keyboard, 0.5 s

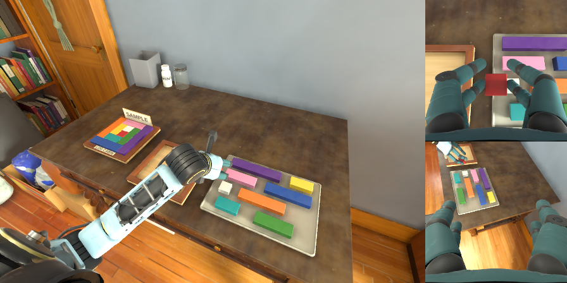R 466 238 226, -52 60 61, 68 -14 72, 112, tips 19 -66 131, 19 66 131, -19 66 131, -19 -66 131. L 10 482 421, 29 73 62, 91 0 -42, 28, tips 19 23 131, 19 -22 131, -19 -24 131, -19 24 131. Base. Camera 582, 0 67 74, 100 0 0

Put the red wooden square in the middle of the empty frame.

L> a103 f4 w48 middle 0 2 0 ring 0 -1 -1
